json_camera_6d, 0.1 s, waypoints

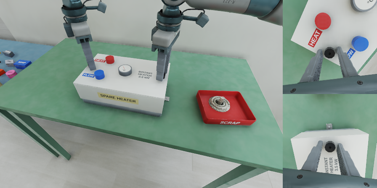R 76 -76 515, 0 68 73, -43 66 -62, 38. L -202 -123 560, 0 68 73, 43 66 -61, 38. Camera 1280, 0 -68 -73
{"right": {"position": [0.076, -0.076, 0.515], "rotation": [0.905, 0.312, -0.291, -0.426, 0.659, -0.620], "gripper": 0.038}, "left": {"position": [-0.202, -0.123, 0.560], "rotation": [0.903, -0.313, 0.294, 0.429, 0.661, -0.615], "gripper": 0.038}}

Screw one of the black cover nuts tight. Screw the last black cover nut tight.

{"right": {"position": [0.076, -0.076, 0.515], "rotation": [0.916, 0.293, -0.276, -0.402, 0.669, -0.625], "gripper": 0.038}, "left": {"position": [-0.203, -0.123, 0.561], "rotation": [0.891, -0.333, 0.310, 0.455, 0.653, -0.606], "gripper": 0.038}}
